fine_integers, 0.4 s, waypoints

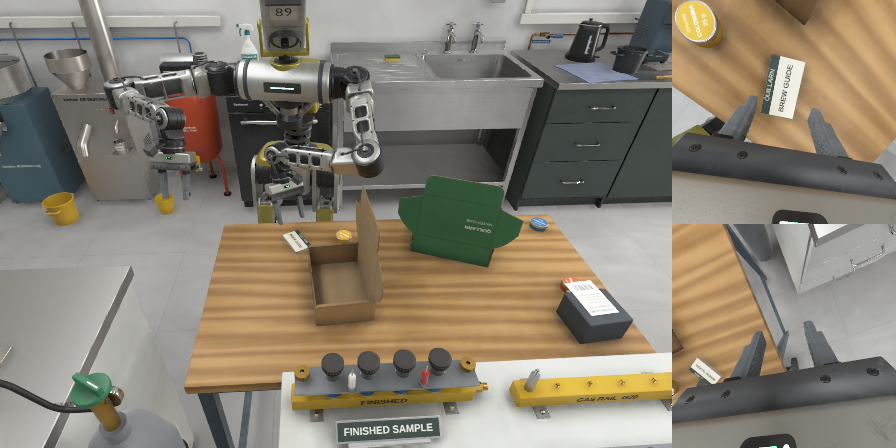R 444 -247 234, 36 0 -93, 1 -100 0, 50. L 315 47 87, 29 21 -93, 60 -80 0, 65. Base. Camera 1372 308 883, -79 -9 -61, -11 99 1
44410,-24737,23382,-30885,-83,-5697,4963,31479,4737,8667,-28303,-9451,-5247,6543,0,0,0

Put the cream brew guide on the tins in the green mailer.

44410,-24720,23411,-30885,-81,-5696,4963,32779,5809,3993,-28249,-9570,-5237,8443,-1,1,-5
